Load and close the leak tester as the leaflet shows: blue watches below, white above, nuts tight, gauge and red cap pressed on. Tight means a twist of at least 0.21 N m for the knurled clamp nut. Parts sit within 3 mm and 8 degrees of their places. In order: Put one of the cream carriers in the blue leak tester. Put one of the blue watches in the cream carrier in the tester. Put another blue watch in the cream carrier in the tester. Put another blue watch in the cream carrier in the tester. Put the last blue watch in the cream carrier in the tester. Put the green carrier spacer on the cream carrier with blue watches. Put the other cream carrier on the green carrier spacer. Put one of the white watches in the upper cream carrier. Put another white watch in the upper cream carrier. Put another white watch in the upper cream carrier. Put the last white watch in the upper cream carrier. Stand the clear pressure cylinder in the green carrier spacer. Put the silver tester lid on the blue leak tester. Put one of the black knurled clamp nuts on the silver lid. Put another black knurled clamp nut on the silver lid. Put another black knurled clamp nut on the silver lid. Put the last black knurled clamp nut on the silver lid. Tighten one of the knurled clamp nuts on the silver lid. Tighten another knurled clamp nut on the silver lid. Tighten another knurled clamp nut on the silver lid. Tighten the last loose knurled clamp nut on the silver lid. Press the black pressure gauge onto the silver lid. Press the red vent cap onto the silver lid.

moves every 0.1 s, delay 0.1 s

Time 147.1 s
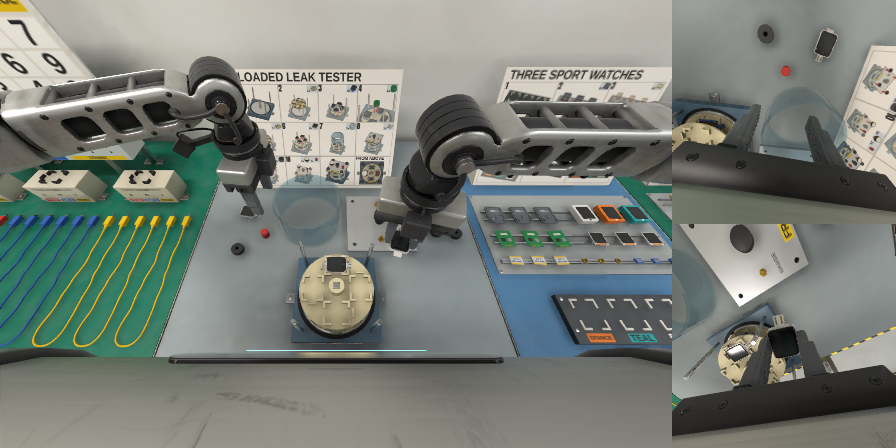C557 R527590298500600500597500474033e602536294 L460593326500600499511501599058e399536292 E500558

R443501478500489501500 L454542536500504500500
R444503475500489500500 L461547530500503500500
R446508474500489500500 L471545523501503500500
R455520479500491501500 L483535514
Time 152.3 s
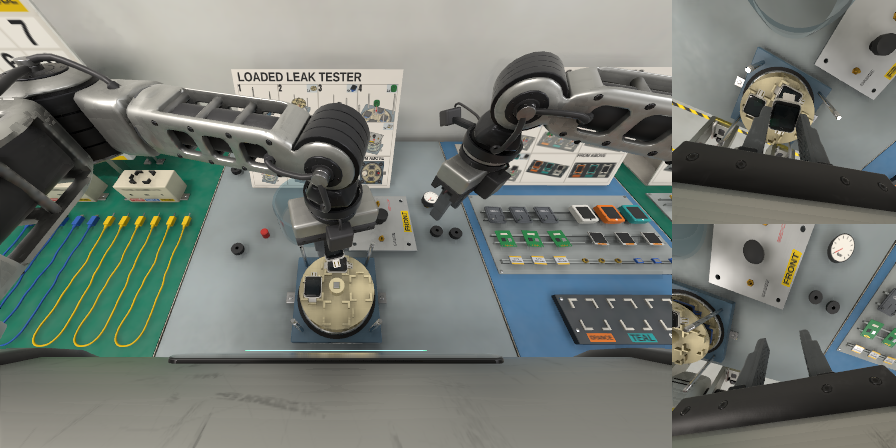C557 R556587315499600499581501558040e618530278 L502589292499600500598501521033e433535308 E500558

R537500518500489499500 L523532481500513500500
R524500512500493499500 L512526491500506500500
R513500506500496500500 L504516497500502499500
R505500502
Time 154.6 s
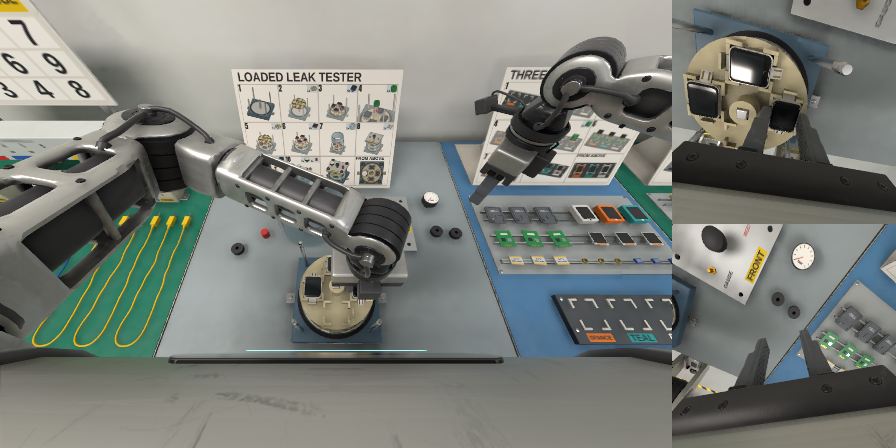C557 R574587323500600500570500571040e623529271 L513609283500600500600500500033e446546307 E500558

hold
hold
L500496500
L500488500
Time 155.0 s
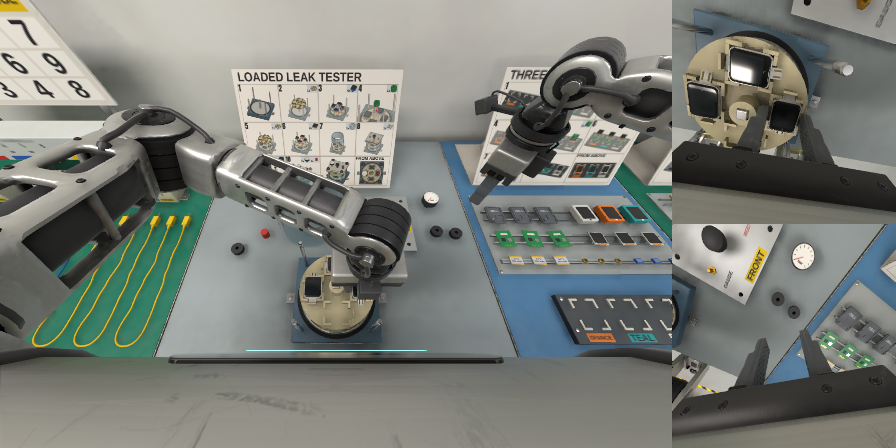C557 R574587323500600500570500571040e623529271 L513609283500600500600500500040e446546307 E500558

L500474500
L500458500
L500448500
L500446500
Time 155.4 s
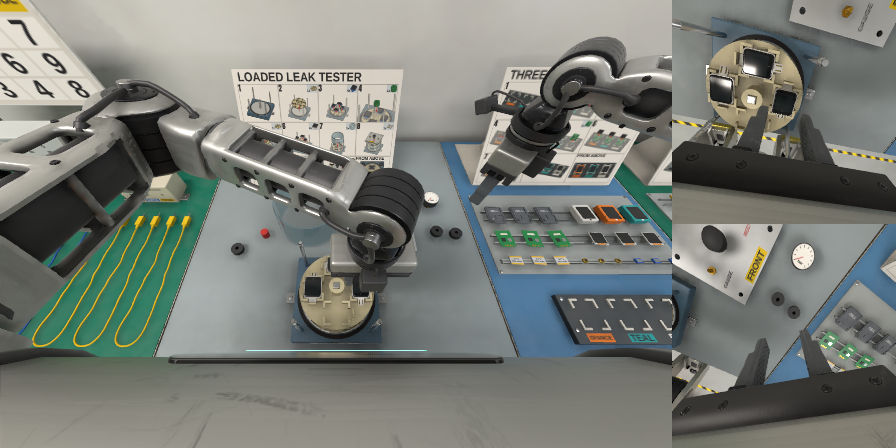C557 R574587323500600500570500571040e623529271 L513595283500600500600500500040e446540309 E500558

L500454499
L500468499
L500483500
L500494501
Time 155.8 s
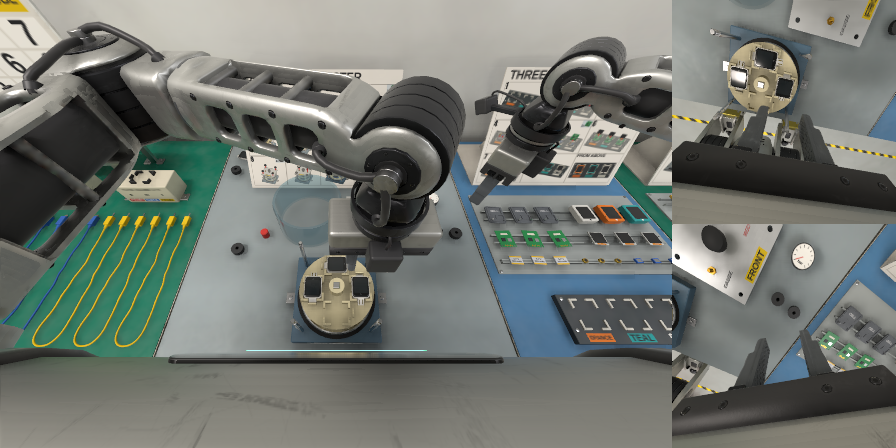C557 R574587323500600500570500571040e623529271 L513578282500600500600500500040e447530310 E500558

hold
L500500500
hold
R500502500 L500502500
R500507500e500503500 L500507500e501509500
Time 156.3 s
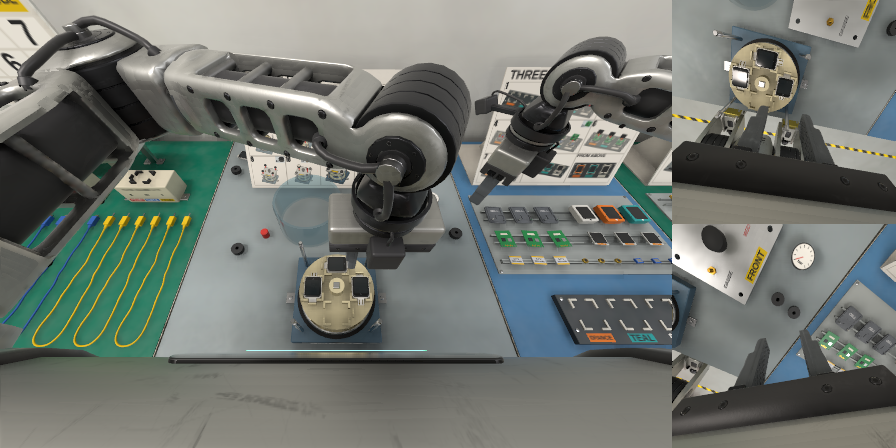C557 R574587323500600500570500571040e623529271 L513577283500600500600500500040e447529310 E500558

R500515500e500512500 L500515500e501517500
R500521500e500521500 L500521500e501523500
R500525500e500525500 L500525500e501525500
R500529500e500525500 L500529500e500526500
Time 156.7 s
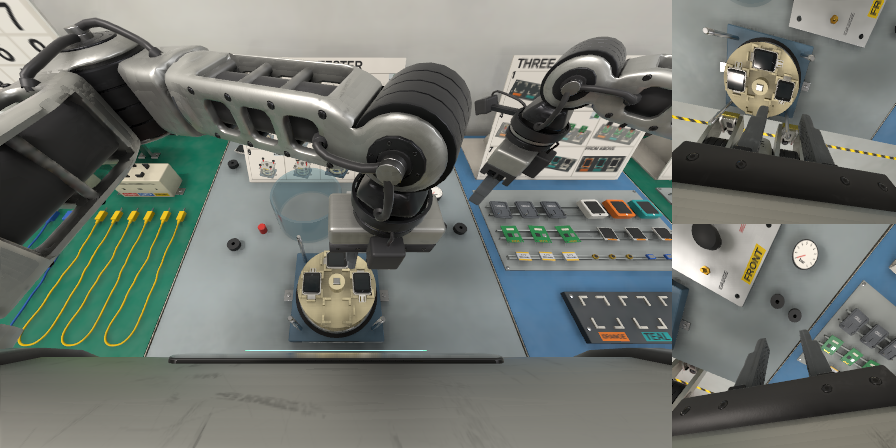C557 R573587323500600500570500571040e623527271 L513577282500600500600500500040e447528310 E500558

R500527500e500524500 L500527500e500524500
R500523500e500523500 L500523500e500523500
R500521500e500522500 L500521500e501522500
R500522500e500522500 L500522500e501522500
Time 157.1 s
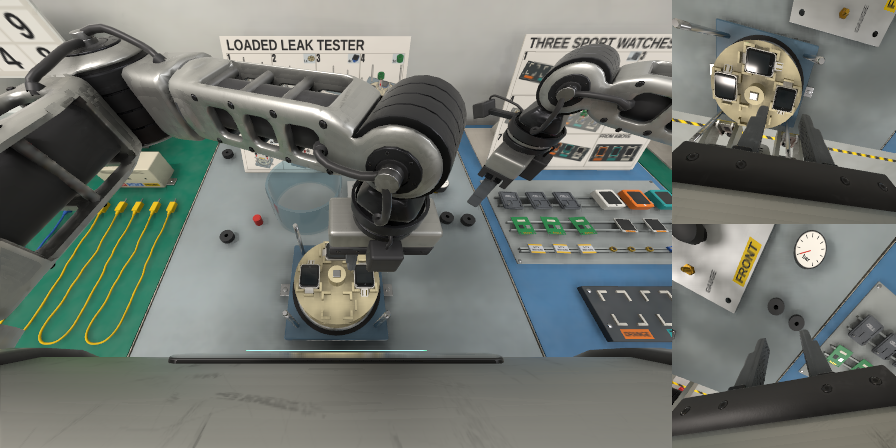C557 R573588323500600500570500571040e623527271 L513578282500600500600500500040e447529310 E500558

R500521500e500522500 L500521500e501522500
R500517500e500521500 L500517500e501520500
R500509500e500514500 L500510500e500513500
L500503500
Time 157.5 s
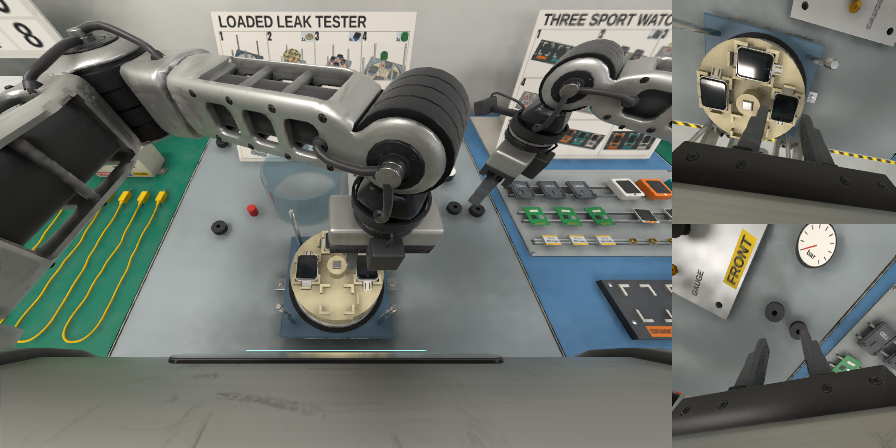C557 R573587323500600500570500571040e623527271 L513577282500600500600500500040e447529310 E500558

hold
hold
hold
hold
L500492500
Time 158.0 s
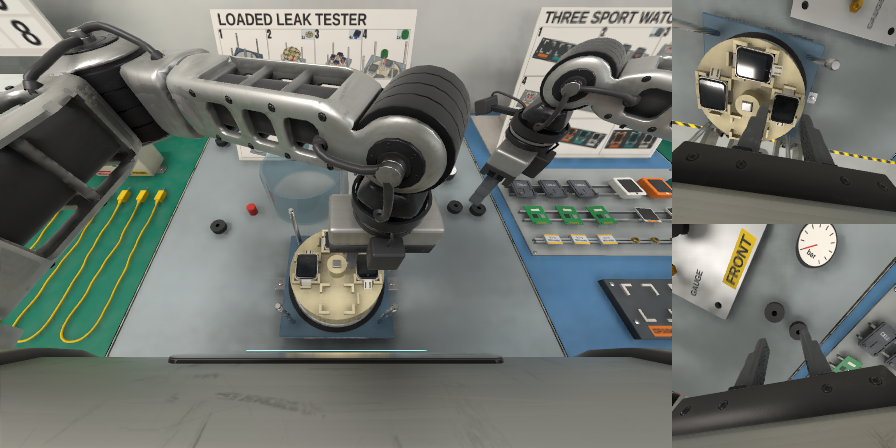C557 R574587323500600500570500571040e623529271 L513577282500600500600500500040e447530310 E500558

L499482501
Re500501500 L494468507499495500500e491470500
L487455515497489500528e479463499
L478448527495480500500e466463495
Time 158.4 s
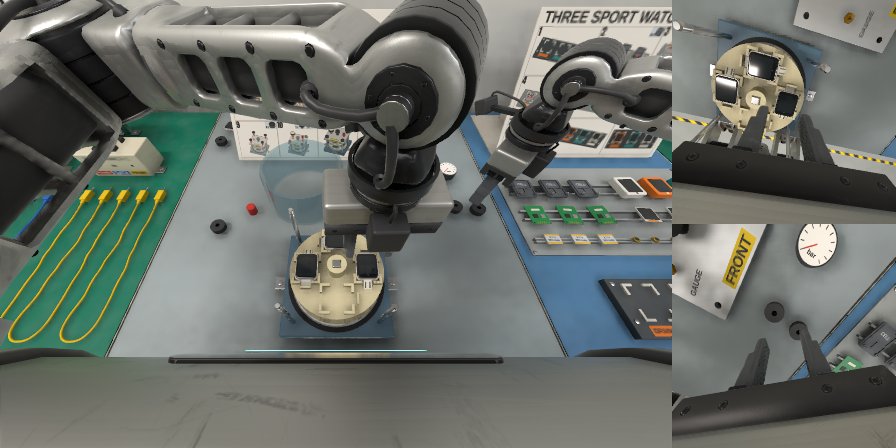C557 R573587323500600500570501571040e623528271 L511566285500600499600500506042e445523310 E500558

L470450537493472499500e455466490
L465460544492467497500
L463473546492466496500
L463487548493466496500
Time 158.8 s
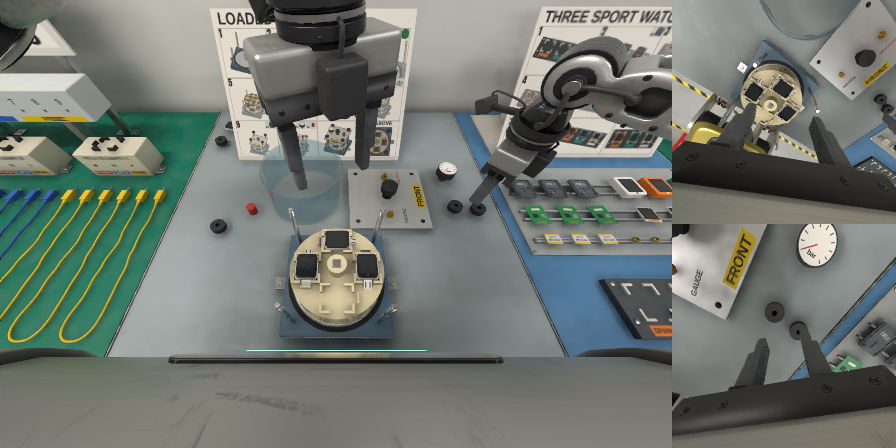C557 R574586323500600500570500571040e623529271 L498546301506599489588500547068e427510306 E500558

L464496549493465495500
L464500549494465494500
L464501549496465493500
L465500550497465493500
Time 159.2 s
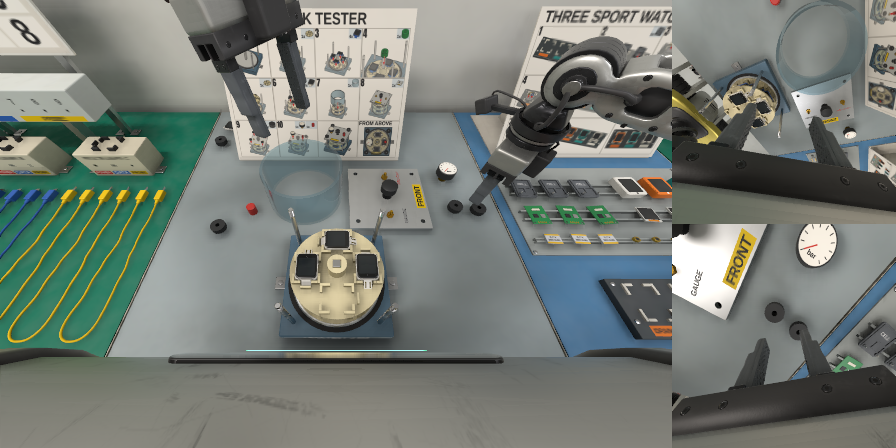C557 R574586323500600500570500571040e623529271 L482544323522597486552500585068e411514300 E500558

L465499551498465492500
L465500552499465491500e482504488
L464500552500465491500e485502489
L463499553502466492500e490506493
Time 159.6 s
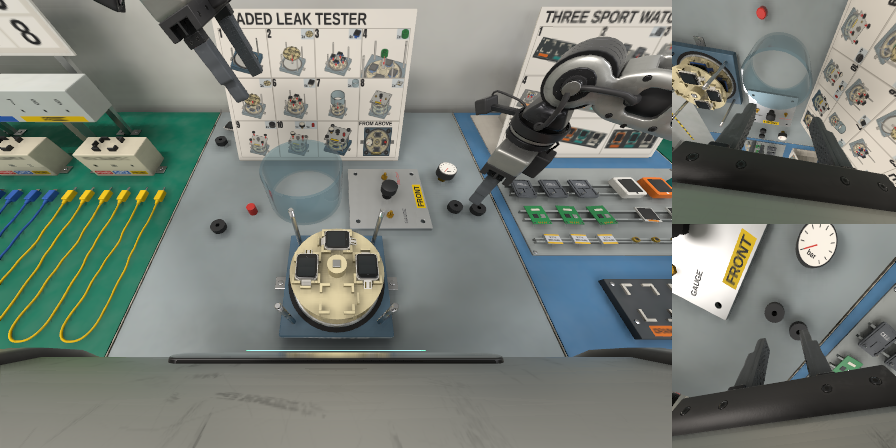C557 R574587323500600500570500571040e623529271 L466544345539592499501501600068e401517295 E500558

L463499554503466492500
L463499554504465492500
L462499554505465493500
L461499554506465493500
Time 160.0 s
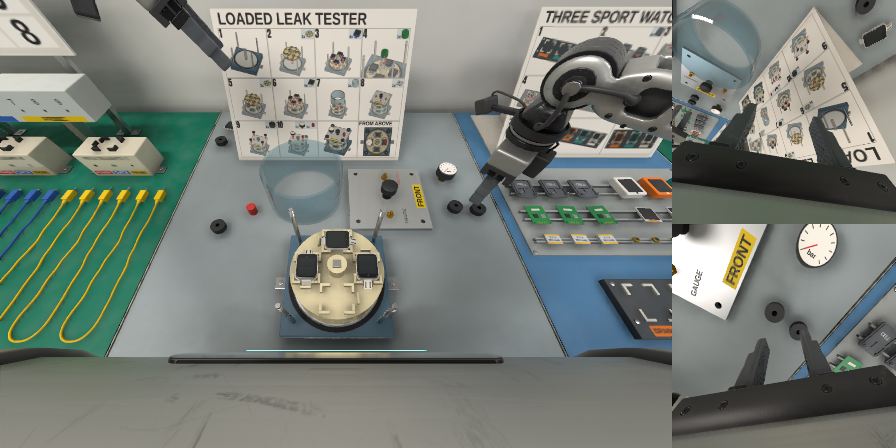C557 R574587323500600500570500571040e623529271 L449544369543587525450500587068e398519292 E500558

L461499554507465494500
L460499554508465495500
L462499552508466496500
L468503543507472497500
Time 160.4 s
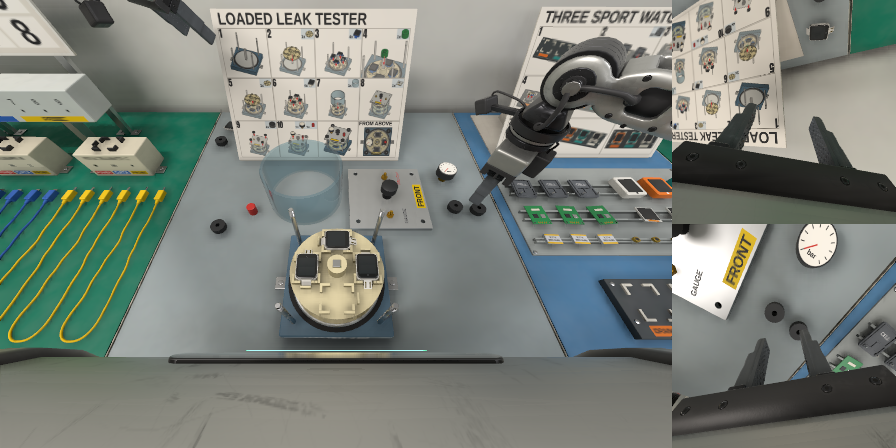C557 R574587323500600500570500571040e623529271 L430543392530579553413500549068e400519294 E500558

L476509532506479499500
L487523519504488500500
L497536509502496500500
L500545503501499500500
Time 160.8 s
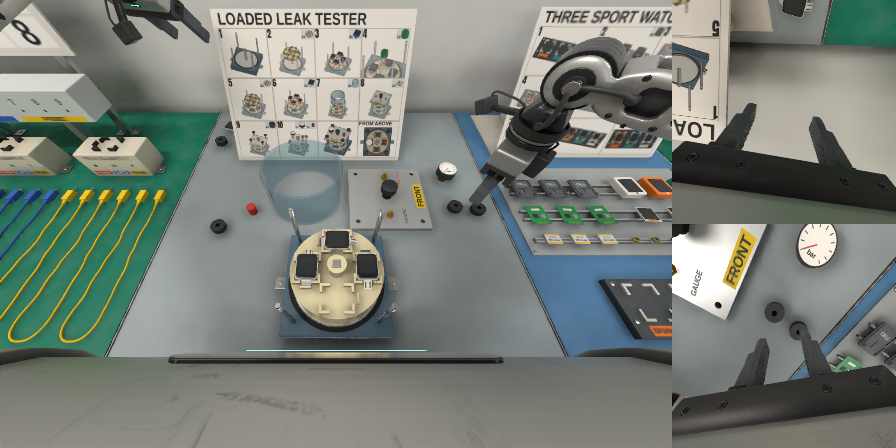C557 R573587323500600500570500571040e623529271 L421551403516575564403500524068e404521298 E500558

L501548501
L502549500
L502549500
L501548500
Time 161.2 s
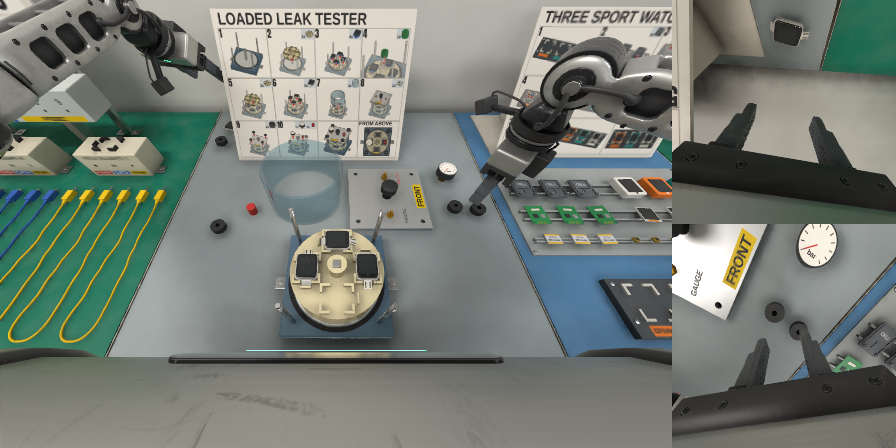C557 R573587323500600500570500571040e623529271 L421572404516575565403500524068e403531297 E500558

L501546500
L501535500
L500522500
L500510500
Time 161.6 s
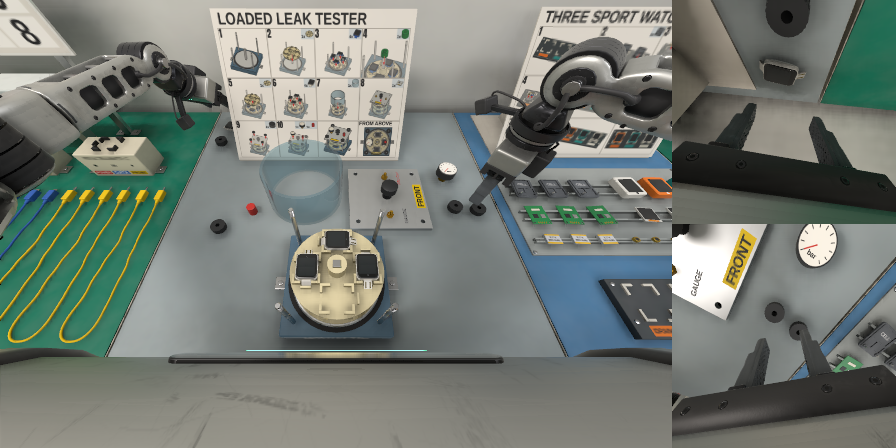C557 R574587323500600500570500571040e623529271 L422589404516574565403500524068e406539297 E500558

hold
L500500500
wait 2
R500495500 L500492500
R500491500 L500483500
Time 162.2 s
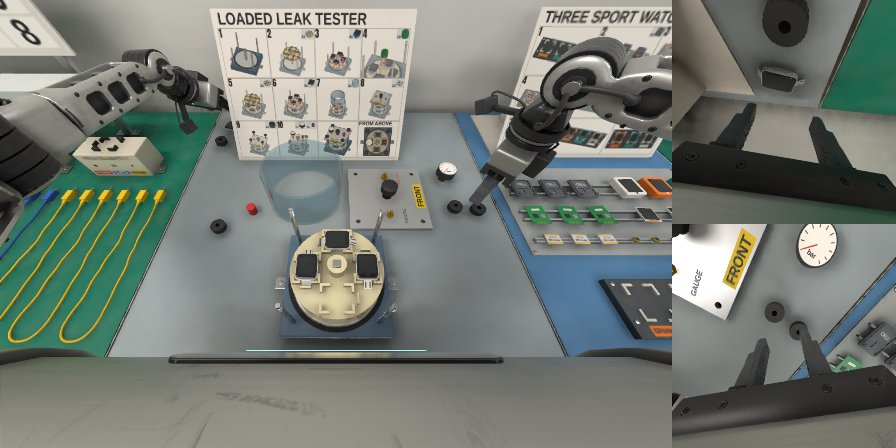C557 R574586323500600499570501571040e623529271 L422591404516575565403500524068e406541297 E500558

R500493500 L500468500
L500457500
L500449500
L500448499
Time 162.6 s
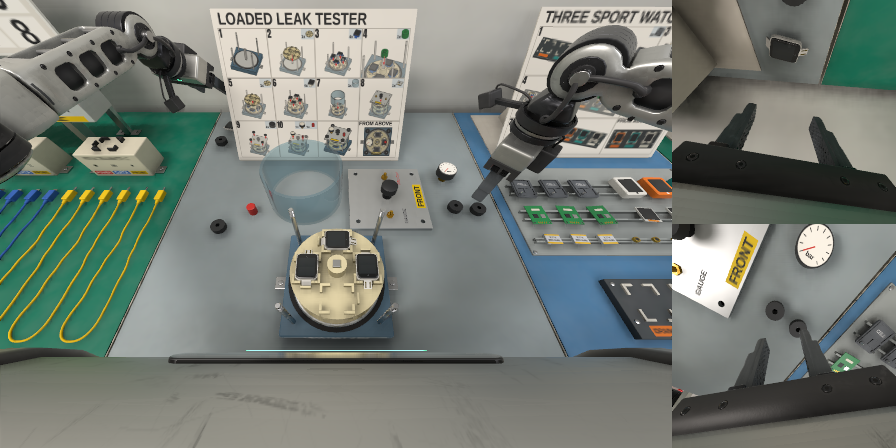C557 R574584323500600500570500571040e623528271 L421575404516574565403500524068e404535297 E500558

L500447500
L500449499
L501458491498502501500
L502469481495504502500
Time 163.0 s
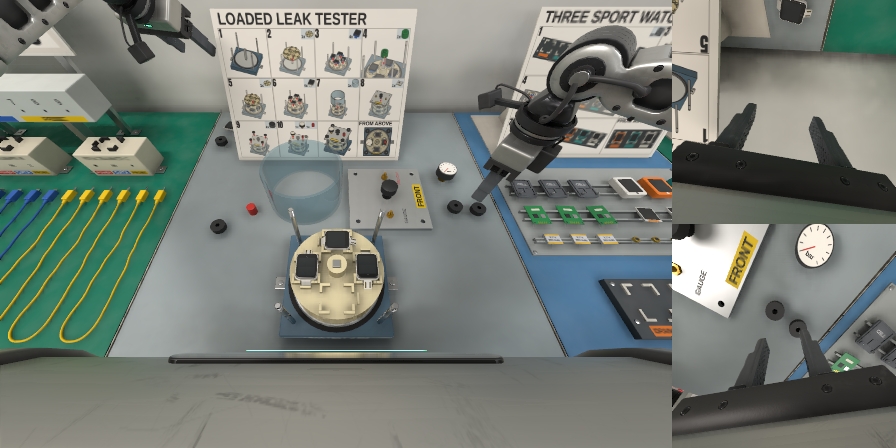C557 R573584323500600500570500571040e623528271 L421553403516575565403500524068e404525297 E500558

L504484465491506503500e483485486
L505496451488509504500
L506502441485511505500
L506503437484512506500
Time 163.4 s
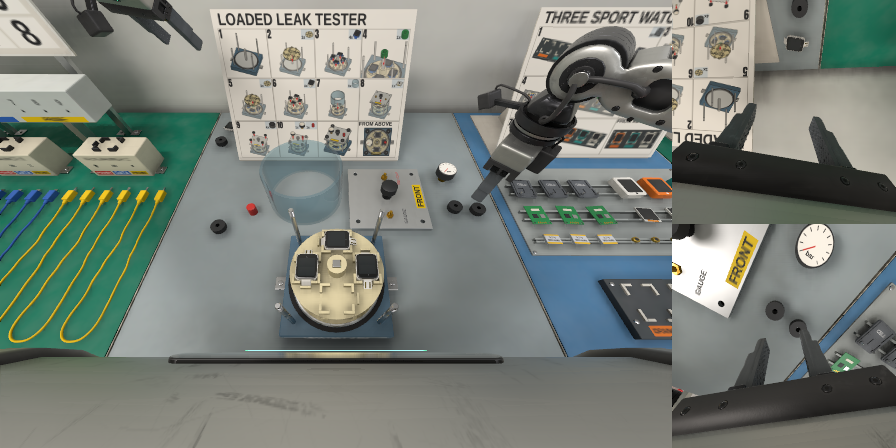C557 R574584323500600500570500571040e623528271 L423547386518584551406499535068e397519291 E500558

L506503436484512507500
L506503435484512507500
L506503435484512508500
L505502436485512509500
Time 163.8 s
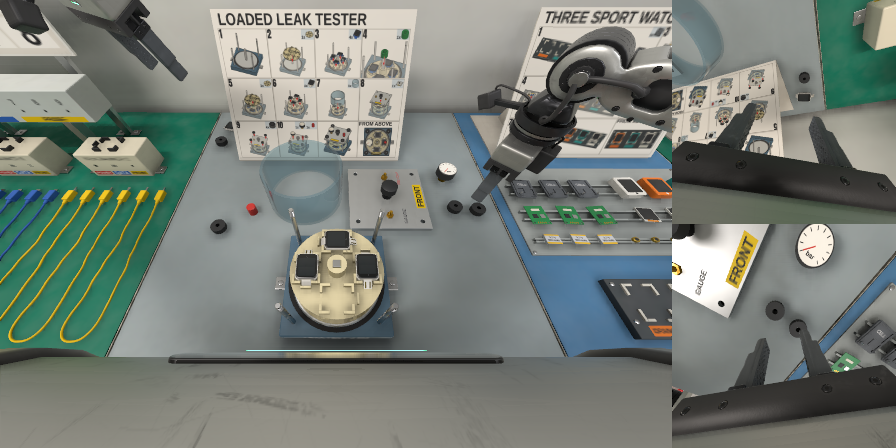C557 R573584323500600500570501571040e623528271 L426548358516595528414499551068e388517282 E500558

L505503436486512510500
L504507439486511510500
L503516450488509508500
L502526462491507506500e493504489
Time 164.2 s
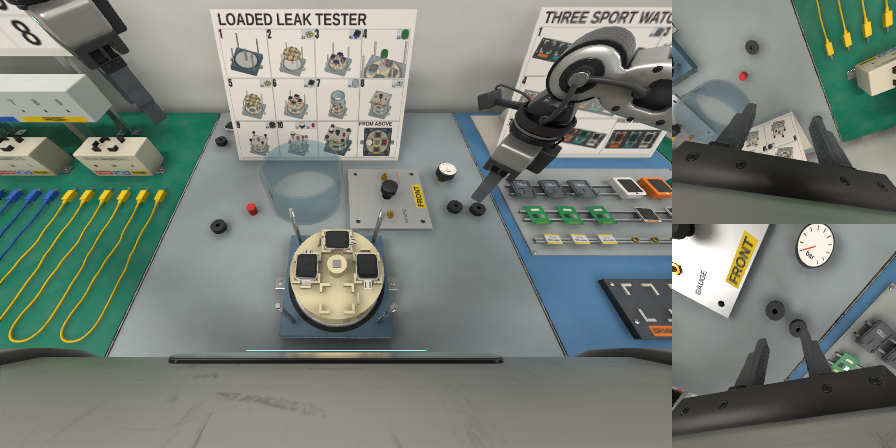C557 R573584323500600500570500571040e623528271 L428550331504600507424499565068e383517275 E500558

L502526478495505503500
L501519491497502501500
L500511497
hold
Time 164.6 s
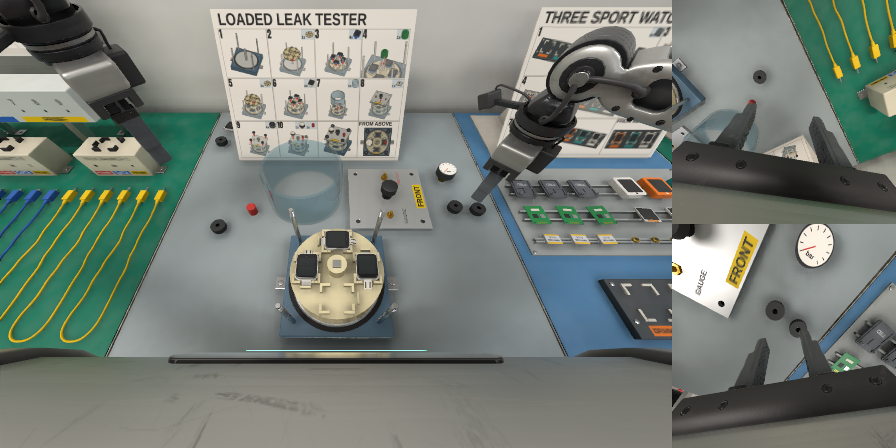C557 R573584323500600500570500571040e623528271 L429559323500600500428500569068e381519271 E500558

hold
hold
hold
B495500500
B483500500
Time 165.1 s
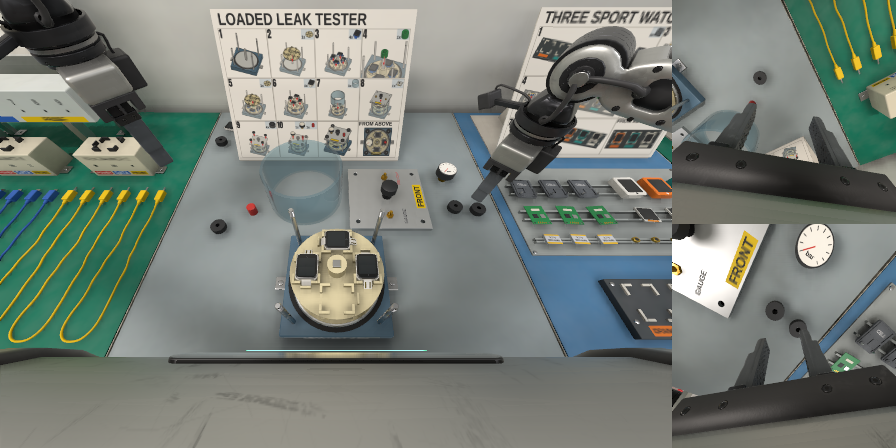C557 R574584323500600500570500571040e623528271 L429560323500600500428500569068e381519271 E500558

B468500500
B459500500
B460500500
B471500500
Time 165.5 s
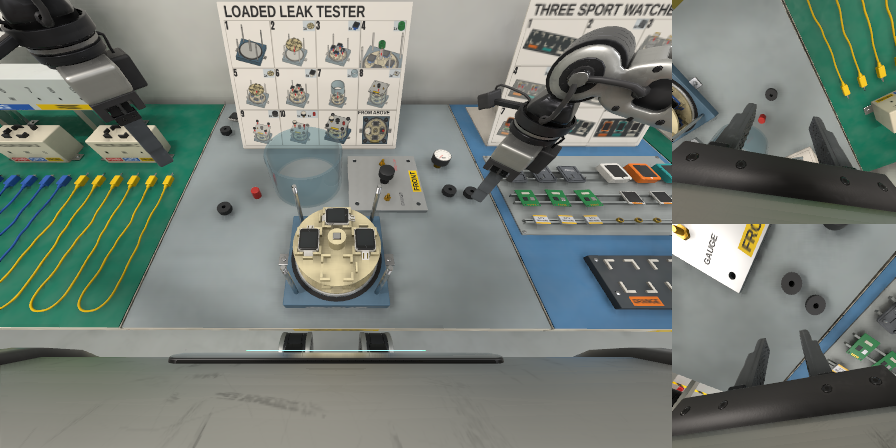C557 R573584323500600500570500571040e623528273 L429559323500600500428500569068e381519274 E500558

B487500499
B499500494
B503500484
B502500472
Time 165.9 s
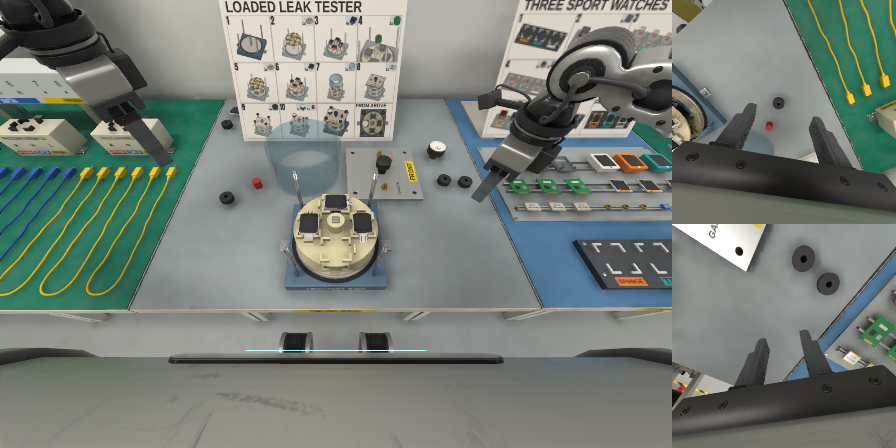C557 R574584323500600500570500571040e623528271 L429560323500600500428500569068e380519270 E500558

R501500499 L501500500 B500500461
B499500452
B499500443
L501500500 B500500435
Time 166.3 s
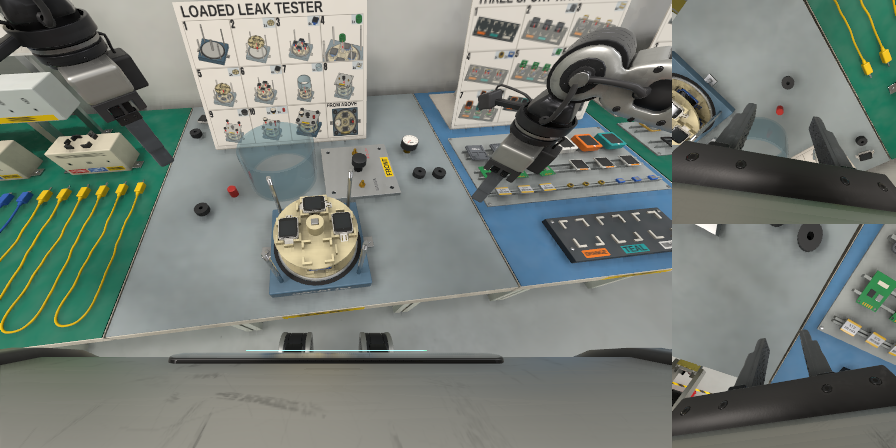C557 R574584323500600500570500571040e622528273 L429560323500600500428500569068e380519269 E500558

R501500500 B500500430
R501500500 B500500426
B500500424
B500500423
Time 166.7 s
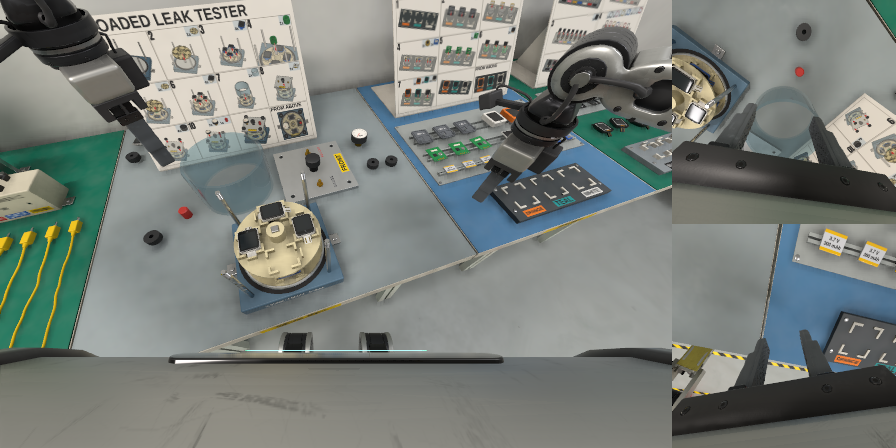C557 R574584323500600500570500571040e622528274 L429560323500600500428500569068e379519268 E500558

B500500424
B500500427
B500500433
B500500439
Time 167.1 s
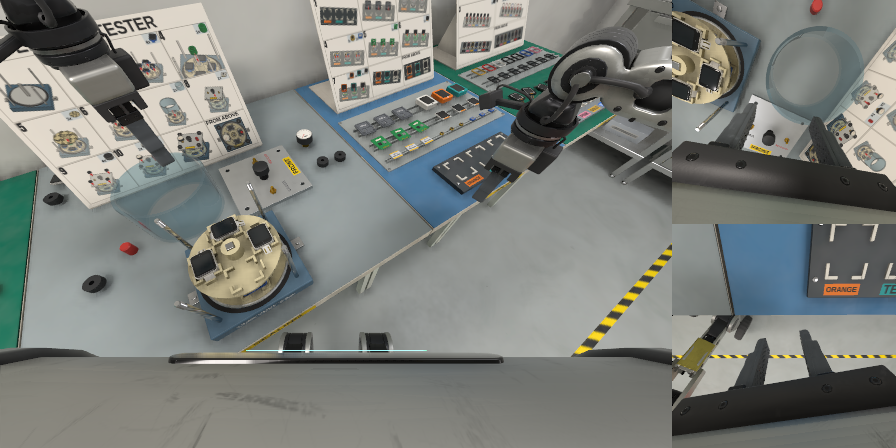C557 R574584323500600500570500571040e622528273 L429560323500600499428500569068e380519269 E500558

B500500447
B500500456
R499500500 B500500466
L499500500 B500500476
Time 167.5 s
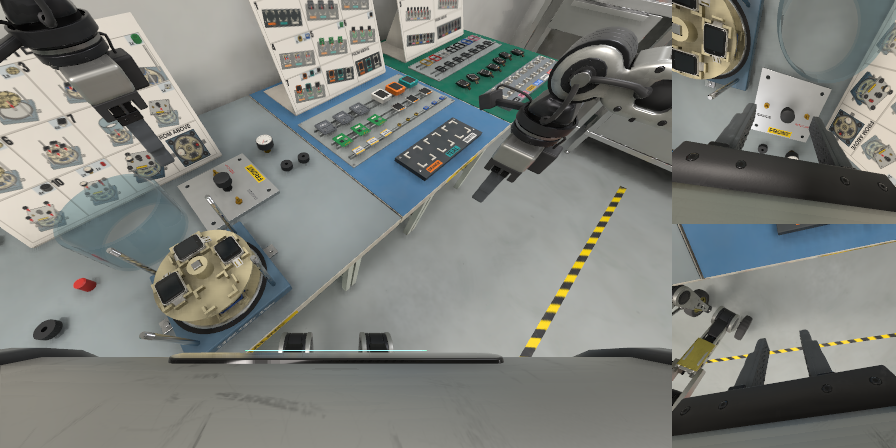C557 R574584323500600500570500571040e622528272 L429560323500600500428500569068e380519270 E500558

B500500488
R499500501 L499500499
L499500499
hold
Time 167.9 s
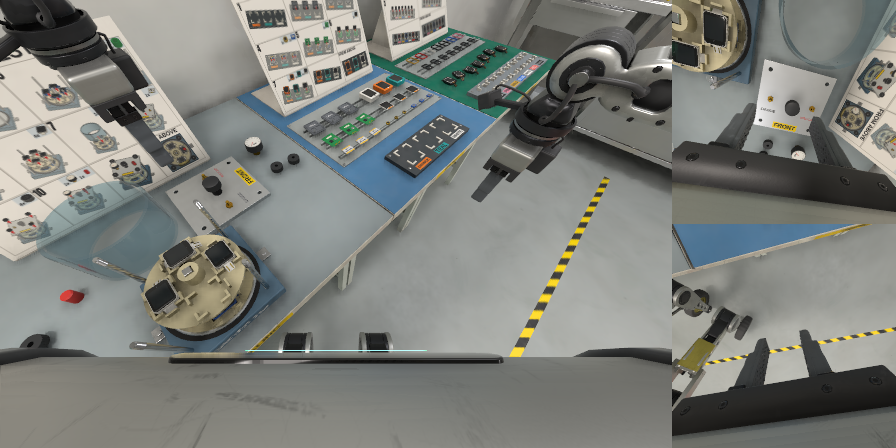C557 R573584323500600500570500571040e623528271 L429560323500600500428500569068e381519272 E500558

hold
hold
E510498
E534491
E568482
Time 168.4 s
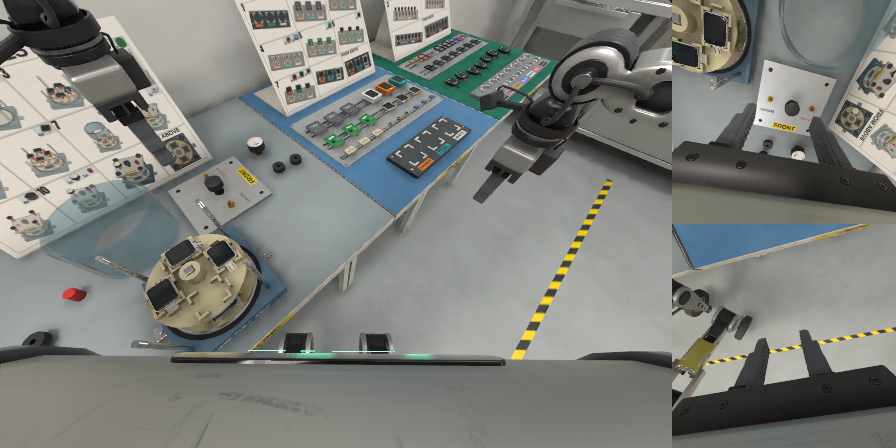C557 R575584322500600500572500569040e624528268 L431560324500600500429500571068e381519274 E501558

E600473
E620468
E623467
E608471
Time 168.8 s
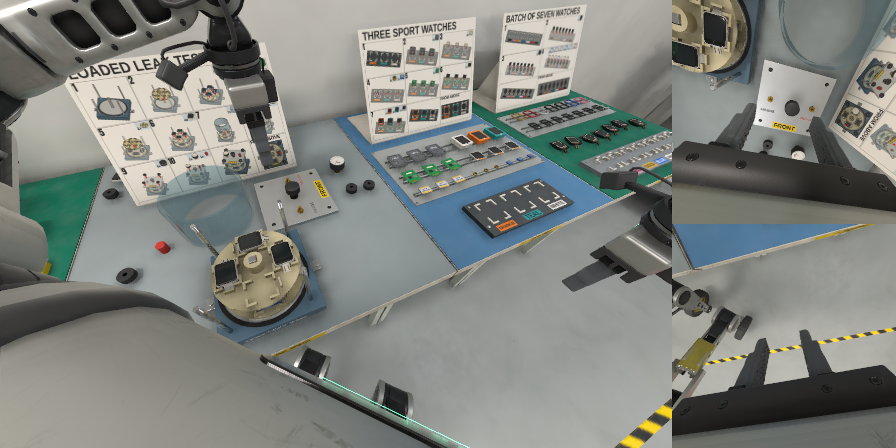C550 R605586282500600500594500534040e627530213 L474562343500600500465500594068e409521318 E525551

E578479
hold
hold
hold
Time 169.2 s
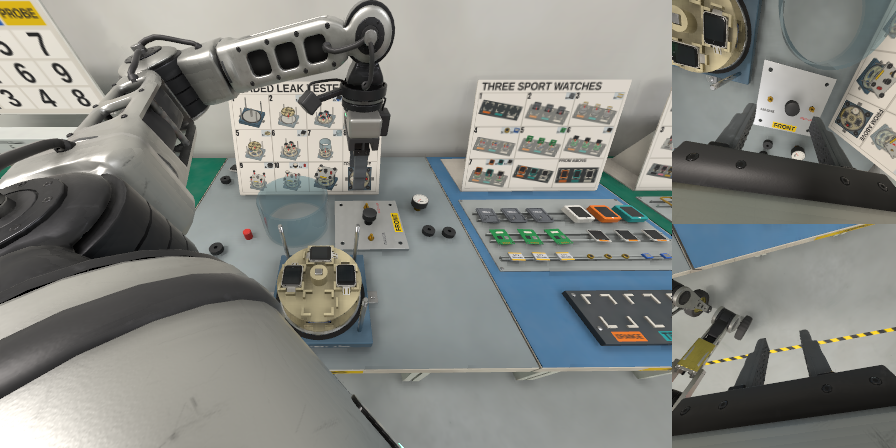C545 R616588244500600500600500502040e614532172 L512563345500600500497500600068e442523342 E544546

hold
hold
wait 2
L494492505500498499500
L486483511500496497494
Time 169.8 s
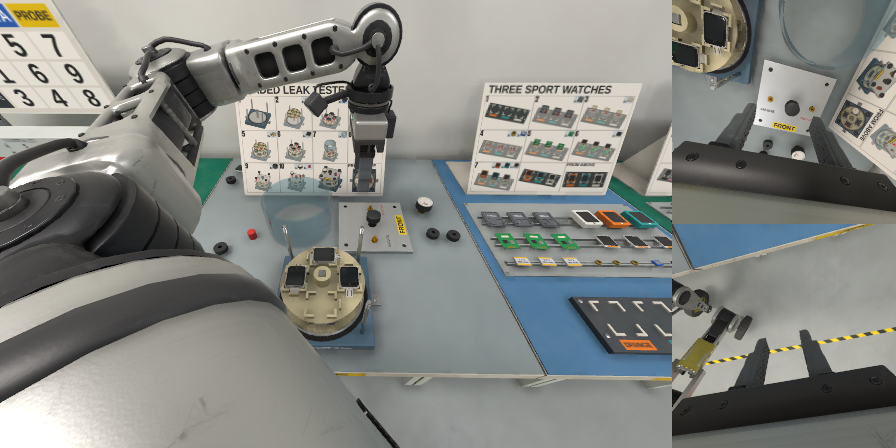C545 R616588243500600500600500500040e614532171 L513563345500600500498500600068e443523342 E545546

L474474520500494495500
L463471529501491493500
L456479535501488492500
L454490537501488491500
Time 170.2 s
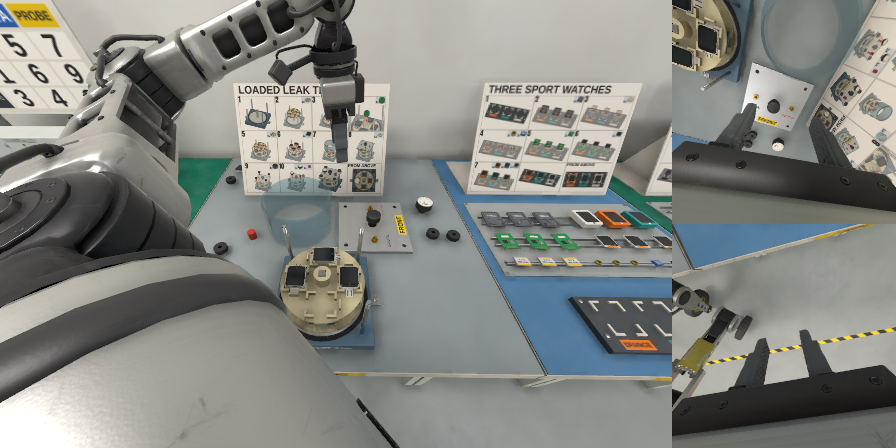C545 R616588243500600500600500500040e614532171 L500552355509600501486500599064e432523338 E545546

L453497538502488491500
L452499539503487492500
L453500539504487492500
L453500539504488491500
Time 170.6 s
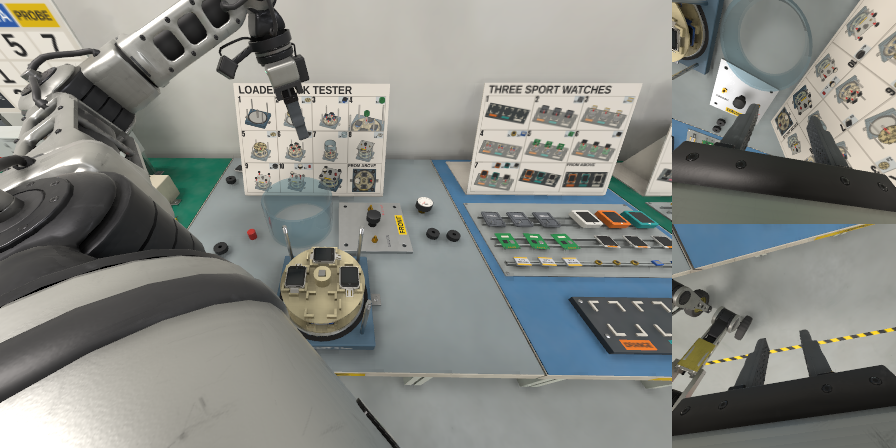C545 R616588243500600500600500500040e614532171 L479551372522597507467500594062e417526329 E545546

L452500539504488491500
L452499539504487492500
L452499539505487492500
L452500540505487492500
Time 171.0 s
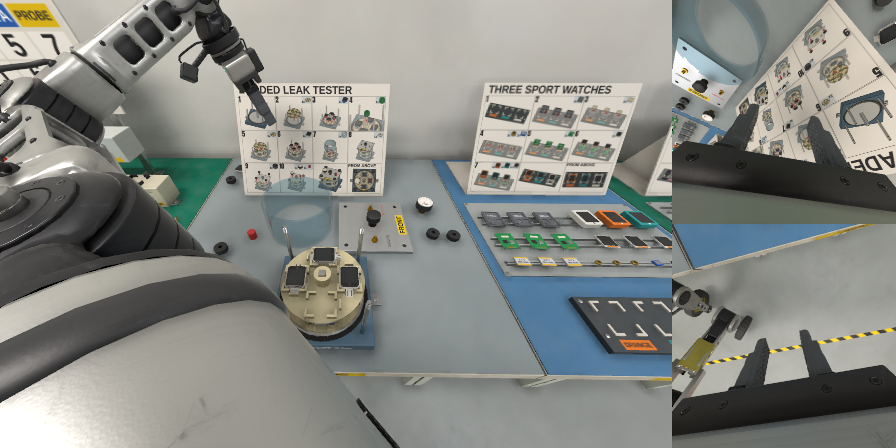C545 R616588243500600500600500500040e614532171 L458550389532593518450501587062e409528322 E545546

L452500540506487493500e499502500
L452499540506488493500e503501504
L453502540507488493500e506499508
L455508539507488494500
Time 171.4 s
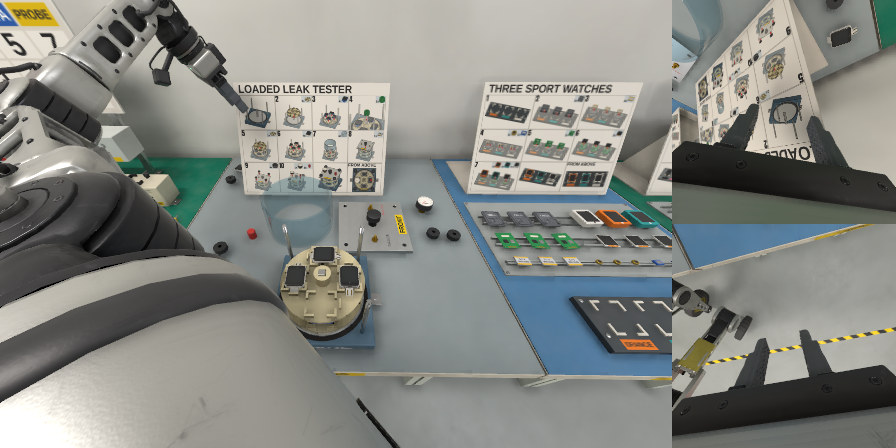C545 R616588243500600500600500500040e614532171 L436550406538587532435501576062e409528321 E545546

L462521533506489495500
L471534525504492496500
L483543515503495498500
L494548507
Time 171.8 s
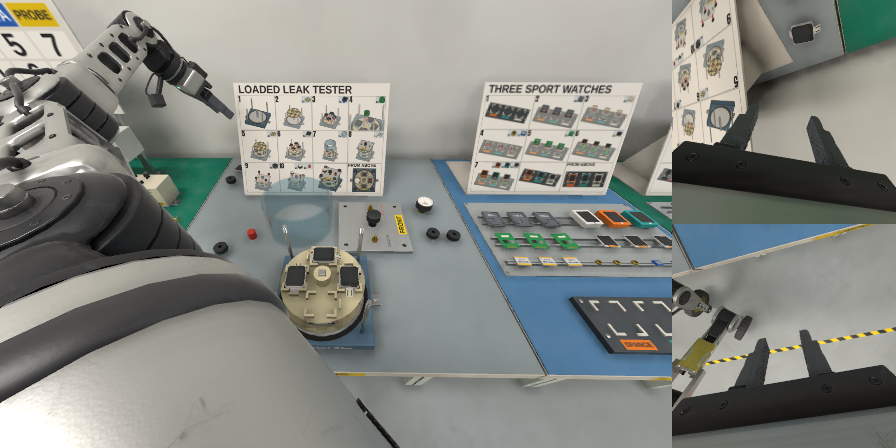C545 R616588243500600500600500500040e614532171 L420561419539581543425501566062e412528325 E545546

L500549502
L501549500
L502549500
L501546500
